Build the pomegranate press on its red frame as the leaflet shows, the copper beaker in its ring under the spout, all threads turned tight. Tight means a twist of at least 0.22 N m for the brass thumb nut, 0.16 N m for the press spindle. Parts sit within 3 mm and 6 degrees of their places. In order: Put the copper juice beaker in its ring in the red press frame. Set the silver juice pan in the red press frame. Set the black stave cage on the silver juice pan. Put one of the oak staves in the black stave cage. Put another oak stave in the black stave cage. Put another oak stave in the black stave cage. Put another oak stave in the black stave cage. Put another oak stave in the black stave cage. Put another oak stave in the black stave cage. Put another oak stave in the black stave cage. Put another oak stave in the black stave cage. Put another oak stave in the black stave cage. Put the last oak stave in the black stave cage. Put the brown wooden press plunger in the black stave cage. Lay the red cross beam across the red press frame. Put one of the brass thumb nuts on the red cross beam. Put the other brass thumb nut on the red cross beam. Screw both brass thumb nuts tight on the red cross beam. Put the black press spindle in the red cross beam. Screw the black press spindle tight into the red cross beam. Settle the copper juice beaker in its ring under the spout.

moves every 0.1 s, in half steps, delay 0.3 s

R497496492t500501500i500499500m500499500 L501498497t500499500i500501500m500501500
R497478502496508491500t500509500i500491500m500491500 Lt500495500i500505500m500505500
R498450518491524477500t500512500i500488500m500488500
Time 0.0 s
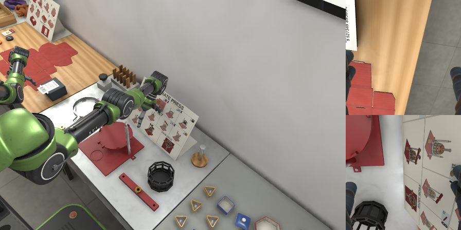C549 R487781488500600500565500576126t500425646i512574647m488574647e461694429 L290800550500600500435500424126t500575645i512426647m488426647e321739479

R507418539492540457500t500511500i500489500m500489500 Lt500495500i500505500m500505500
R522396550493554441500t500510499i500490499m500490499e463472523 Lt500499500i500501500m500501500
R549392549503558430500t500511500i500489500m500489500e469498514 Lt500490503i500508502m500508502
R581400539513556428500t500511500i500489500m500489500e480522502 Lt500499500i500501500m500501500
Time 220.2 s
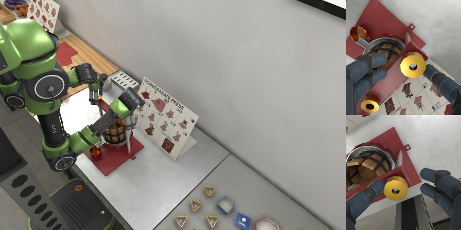C549 R466754456500600499540500409048t500466646i512531647m488531646e407729391 L423754493500600500516500599049t500536646i512469647m488470647e339730470

R447498459t500504499 L432498489t500494499
R429498486 L430500522
R434498521t500499500 L453500552
R451500549 L483502567
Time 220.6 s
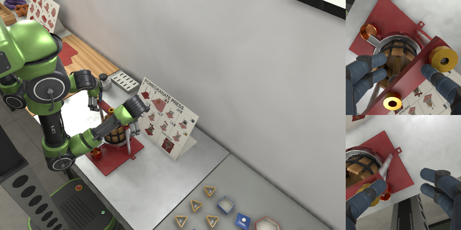C549 R469754446500600500540500408045t500469645i512531647m488531646e406729392 L422754483500600501518499598045t500531646i512469647m488470647e338730470

R485502569t500497501 L523502569t500504501
R511502575t500496501 L550502562t500506501
R521502558t500496501 L551500542t500506501
Lt500504500
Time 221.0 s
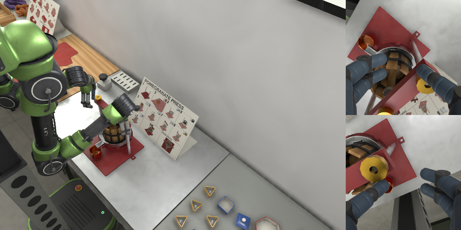C549 R458754449500600500540500408042t500472645i512531647m488531646e400728387 L414754490500600500517500599040t500527645i512469647m488470647e331730470

Rt500499500 Lt500501500
Rt500501500 Lt500499500
hold
hold
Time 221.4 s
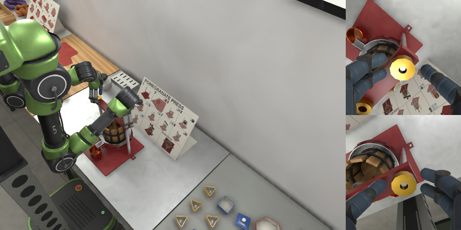C549 R462754458499600499540499408046t500467646i512531647m488531646e407729390 L421755497500600500517500599046t500533646i512469647m488470647e338730470

hold
hold
R502502503 L501502502
hold
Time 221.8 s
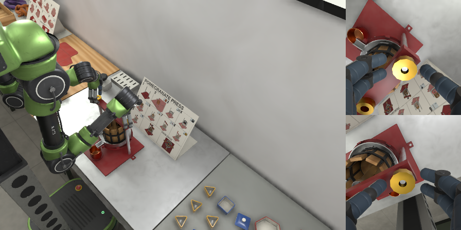C549 R460754457500600500540500408046t500468646i512531647m488531646e407729390 L420754496500600500517500599045t500532646i512469647m488470647e338730470

hold
hold
R524498489 L513500476
R549498476 L529502453
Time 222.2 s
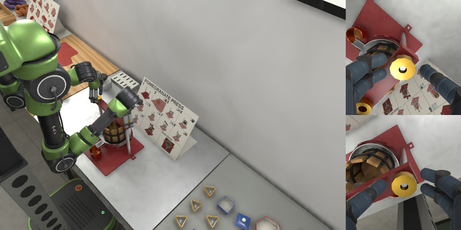C549 R461754458500600500540500408045t500468646i512531647m488531646e407729390 L421755497500600500517500599045t500532646i512469647m488470647e338730470

R558498457 L527502433
R545498445 L507502429
R512500436500500500500 L475500439
R478498437 L448500456t500496499
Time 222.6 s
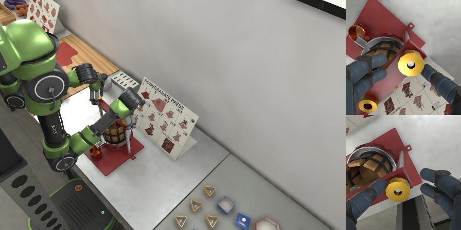C549 R466754456500600500540500408046t500468646i512531647m488531646e408729392 L424755493500600500517500599046t500533646i512469647m488470647e340730470

R447498454t500504499 L430500487t500495499
R429496481 L426500520
R430498519 L448502551
R449500550t500497500 L480502570t500504501
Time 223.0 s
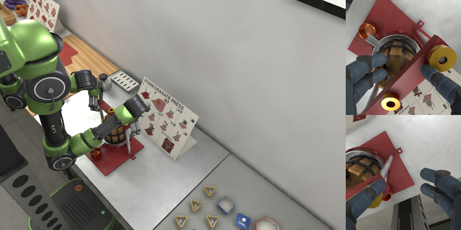C549 R469755447499600500540501408045t500468646i512531647m488531646e406729392 L422755483500600500518499598044t500530645i512469647m488470647e338730470

R487502565 L523504572t500505501
R523502565t500495501 L552502564t500507502
R551502542 L551502542t500507501
R566500515t500498501 Lt500505501
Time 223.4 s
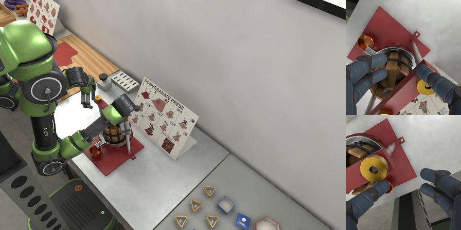C549 R458754449500600500540500408042t500472645i512531647m488531646e400728387 L414755490500600500517500599040t500526644i512469647m488470647e331730470

R559500476 Lt500501500
R539498451 Lt500499500
R503498437t500501500 L493496497t500498500
R473498441t500502500
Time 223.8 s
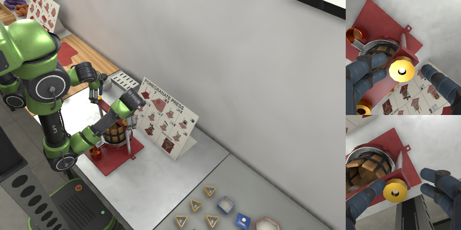C549 R467755456499600500540500408048t500466646i512531647m488531646e408729391 L421756497500600500517500599047t500534646i512469647m488470647e337730470

R448498460
R431500485
R435500518
R451500546t500494500
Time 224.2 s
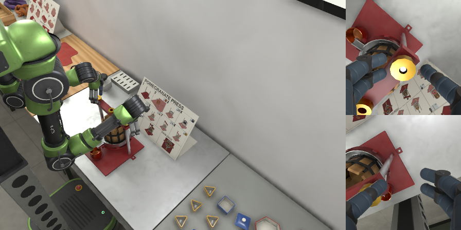C549 R469754447500600500539501408043t500471645i512531647m488531646e406729392 L421755497500600500517500599046t500532646i512469647m488470647e338730470

R484500562t500493501
R517500566t500491501
R547500547t500491501
R566502522
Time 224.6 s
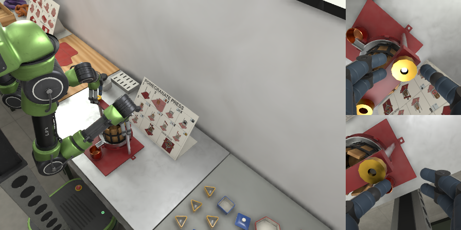C549 R459754448499600500540500408040t500474645i512531647m488531646e400728387 L421755496500600500517500599045t500532646i512469647m488470647e338730470

R562502484
R541500454t500502500
R508498438t500504500
R475496439
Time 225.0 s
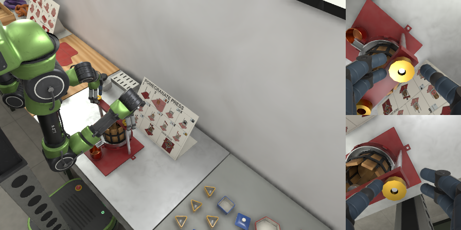C549 R466755456499600500540500409050t500464646i512531647m488531646e407729391 L421755497500600500517500599045t500532646i512469647m488470647e338730470

R447498459t500505500
R428500484t500502500
R433500519
R451500546t500496500
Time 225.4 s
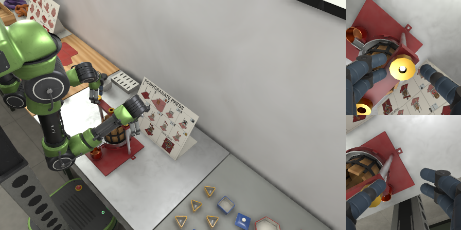C549 R469754447500600500539501408044t500470645i512531647m488531646e406729392 L421755497500600500517500599045t500532646i512469647m488470647e338730470

R484500562t500494501
R518500565t500491501
R547502547t500491501
R569502523t500495500
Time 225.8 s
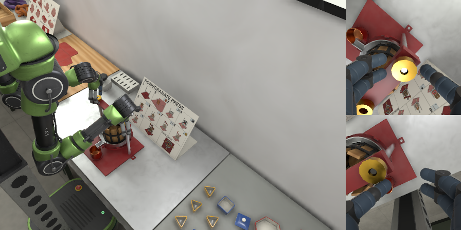C549 R459754448499600500540500408039t500475644i512531647m488531646e400728387 L420755496500600500517500599045t500532646i512469647m488470647e338730470

R562502484
R544500455t500502500
R507498439t500503500
R475496439t500504500
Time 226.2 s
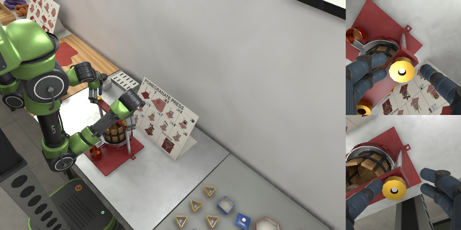C549 R466755456499600500541500409050t500464646i512531647m488531646e407729391 L421755497500600500517500599045t500532646i512469647m488470647e338730470

R447498459t500505500
R430498483t500502500
R433500519
R451500549t500496501
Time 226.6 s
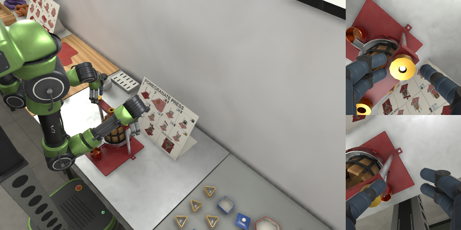C549 R469755447500600500539500408045t500469645i512531647m488531646e406729392 L421755497500600500517500599045t500532646i512469647m488470647e338730470

R481500571t500494501
R509500579t500492501
R518500565t500490502
Rt500485503
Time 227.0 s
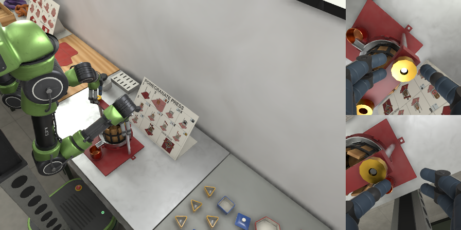C549 R459755448499600500540500408039t500475645i512531647m488531646e399728387 L420755496500600500517500599045t500532646i512469647m488470647e338730470

Rt500491501
Rt500500499
Rt500503499
hold
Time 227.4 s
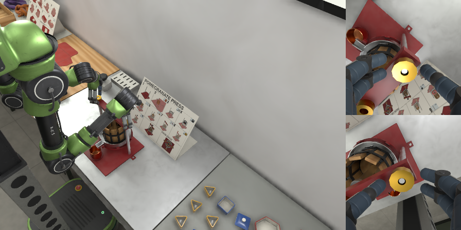C549 R461755458500600500541500409048t500466646i512531647m488531646e406729390 L420755497500600500517500599045t500532646i512469647m488470647e338730470

hold
L496498498
R497500499t500501500 L497500499
R496500498 L496498498
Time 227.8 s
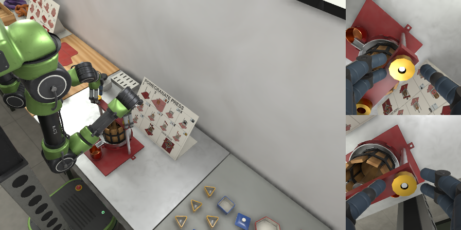C549 R461755458499600500540500408047t500467645i512531647m488531646e407729390 L421755497500600500517500599045t500532646i512469647m488470647e338730470

R494498495 L495498496
hold
hold
hold
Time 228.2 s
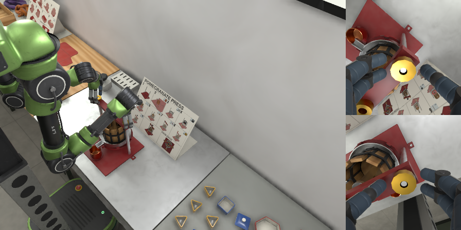C549 R461755458499600500540500408046t500468645i512531647m488531646e406729390 L421755497500600500517500599045t500532646i512469647m488470647e337730470

hold
L499500498
L507500485
L523500462
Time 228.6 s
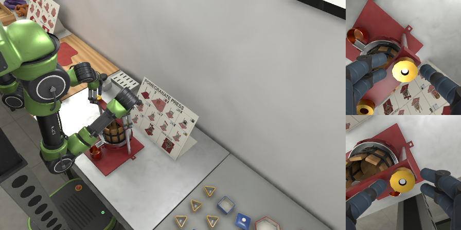C549 R460754457500600500540500408046t500468645i512531647m488531646e406729389 L420755496500600500517500599045t500532646i512469647m488470647e337730470

L528498442
L517498430
L489500432t500495499
L459500444t500493499
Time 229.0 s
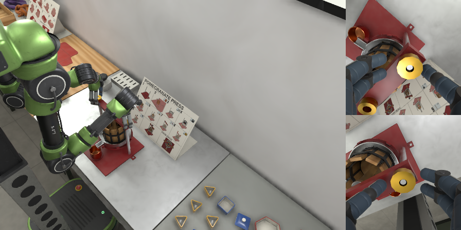C549 R460755458499600500540500408046t500468645i512531647m488531646e406729389 L422755494500600500517500599048t500534646i512469647m488470647e338730470

L436500471t500491498
L426500505
R494498502 L438500540
L459500567t500501500
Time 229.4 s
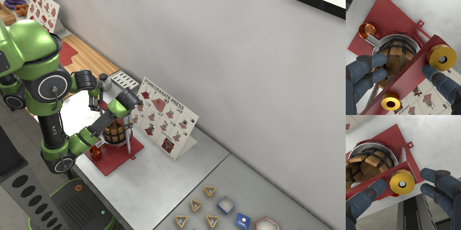C549 R461755457499600500540500408046t500468645i512531647m488531646e406729389 L422755483500600500518500598046t500532646i512469647m488470647e339730470

L498500572t500503501
L539500560
R502502499496500498500t500501500i500499500m500499500 L557500541496500501500t500499500i500502499m500503499
R498502501488500494500t500509498i500493498m500493499 L545500523487500502500t500487497i500510498m500510498
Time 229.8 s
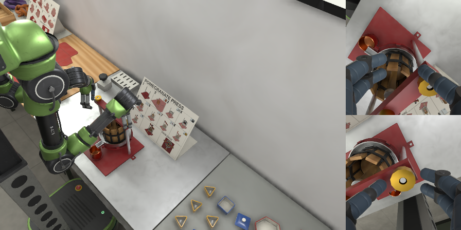C549 R460754457500600500540500408046t500468645i512531647m488531646e406729389 L412755489500600500517500599042t500529645i512469647m488470647e330730470

R497502502484500491500t500503500i500496500m500497500 L520500511485500503500t500493500i500507500m500508500
Rt500510500i500490500m500490500 L502500503487498502500t500497500i500502500m500502500
R496500501493524497500t500508499i500493499m500493499 L497500499494524502500t500490497i500507498m500507498
R497500499497570499500t500501500i500498500m500498500 L498500497498572501500t500479491i500515495m500515495
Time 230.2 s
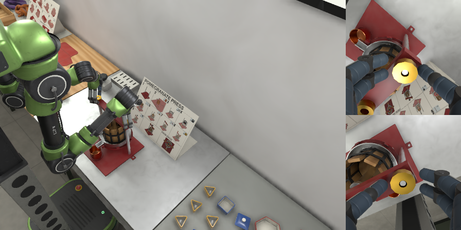C549 R461755458501600496540496409039t500472645i512528646m488528646e407729389 L420755496499600496517504598034t500526644i512474646m488475646e337730470

R501500497498614501500t500502500i500498500m500498500 L499500496500616500500t500474488i500520493m500520493
R501498497500640500500t500514495i500489497m500490497 L500498493500640500500i500516495m500516494
R501498497502622499500t500508498i500494499m500494499 L500498493501622497500t500488496i500507498m500508498
R499498498501578497500t500499500i500501500m500501500 L498498494501580497500t500501500i500499500m500499500
